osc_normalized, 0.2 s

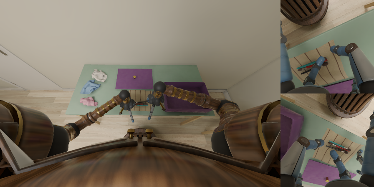R 412 -125 989, 0 0 -100, 35 94 0, 31, tips 0 -25 179, 144 0 160, 0 25 179, -146 0 157. L 413 116 879, 0 0 -100, -34 94 0, 31, tips 0 26 179, 146 0 157, 0 -25 178, -146 0 158. Base. Head 0 62. Camera 99 0 1785, 47 0 -88, 0 -100 0

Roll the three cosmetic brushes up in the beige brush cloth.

[0.000, 0.005, -0.019, 0.000, 0.000, 0.000, 0.68, 0.000, 0.000, 0.000, 0.000, 0.000, 0.000, 0.000, 0.000, 0.000, 0.000, 0.000, 0.000, 0.000, 0.000, 0.000, 0.000, 0.000, 0.000, 0.68, 0.000, 0.000, 0.000, 0.000, 0.000, 0.000, 0.000, 0.000, 0.000, 0.000, 0.000, 0.000, 0.000, 0.000, 0.000, 0.000, 0.000]
